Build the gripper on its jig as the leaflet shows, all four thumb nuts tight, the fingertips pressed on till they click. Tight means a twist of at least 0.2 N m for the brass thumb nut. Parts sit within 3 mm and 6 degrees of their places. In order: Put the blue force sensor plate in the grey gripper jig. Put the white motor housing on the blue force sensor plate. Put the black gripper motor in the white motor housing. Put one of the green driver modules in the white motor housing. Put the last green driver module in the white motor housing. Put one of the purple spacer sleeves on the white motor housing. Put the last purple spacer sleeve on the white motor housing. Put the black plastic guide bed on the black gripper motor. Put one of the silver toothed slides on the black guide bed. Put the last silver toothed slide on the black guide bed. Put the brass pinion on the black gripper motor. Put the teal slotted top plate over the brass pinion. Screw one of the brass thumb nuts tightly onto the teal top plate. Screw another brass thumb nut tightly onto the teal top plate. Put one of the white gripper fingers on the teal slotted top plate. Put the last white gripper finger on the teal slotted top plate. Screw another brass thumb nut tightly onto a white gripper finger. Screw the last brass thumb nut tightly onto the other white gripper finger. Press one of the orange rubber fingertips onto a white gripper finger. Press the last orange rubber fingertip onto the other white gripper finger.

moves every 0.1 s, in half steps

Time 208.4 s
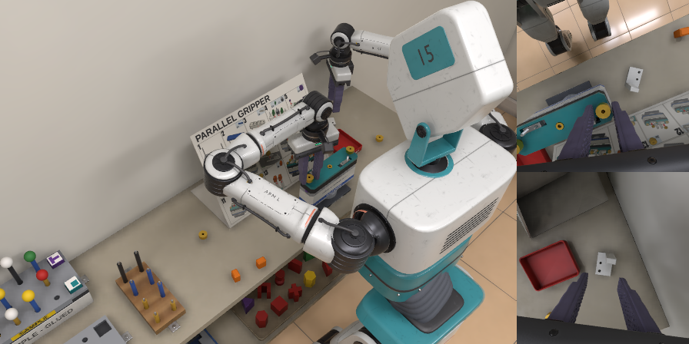C548 R561790586500600500486500599052e627722549 L533779492500600501415500447031e478715441

L500500500500384500500
L500500500500382500500e504482500
L500500500500382500500
L501500498500382500500
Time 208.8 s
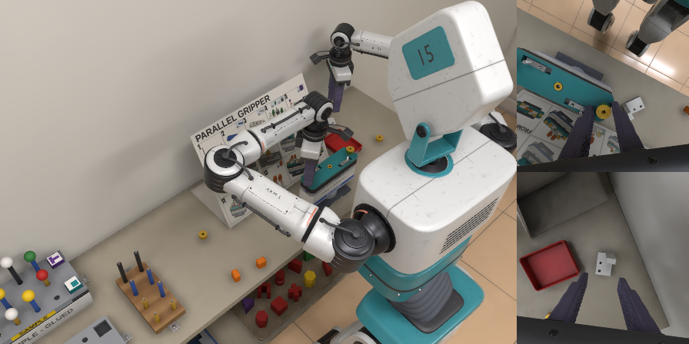C548 R561790586500600500486500599052e627722549 L533779492500600501488501401031e479712441

L500500500500382500500e502482496
L500500500501384498500
L500498500501384498500
L500500500498382499500e505480498
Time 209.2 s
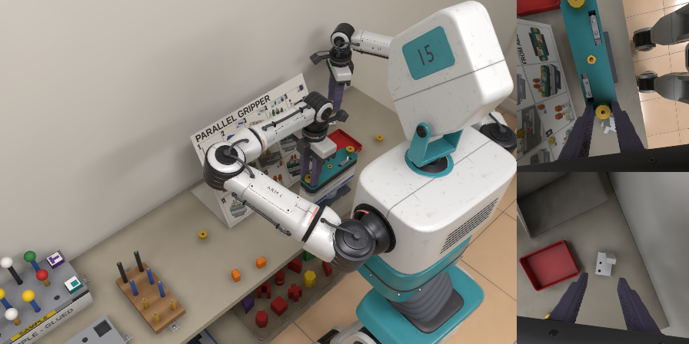C548 R561790586500600500486500599052e627722549 L533779492500600501569501427031e479708440

L500500500498382499500
L500500500500382500500
L500500500500384500500e503480495
L500500500500384500500
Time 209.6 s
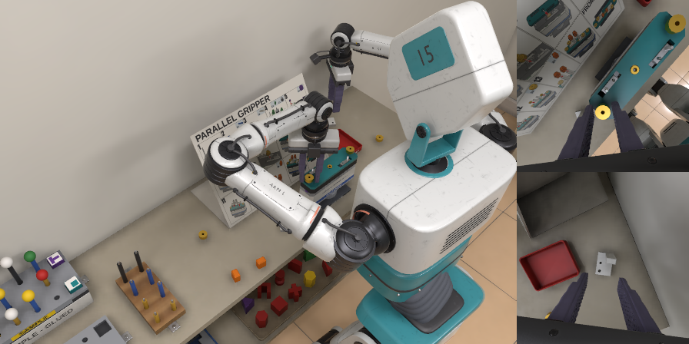C548 R561790586500600500486500599052e627722549 L533779492500600501600500507031e480704440

L500498500501382498500
L500500500501382498500e507476495
L500500500500382500500
L500500500500382500500
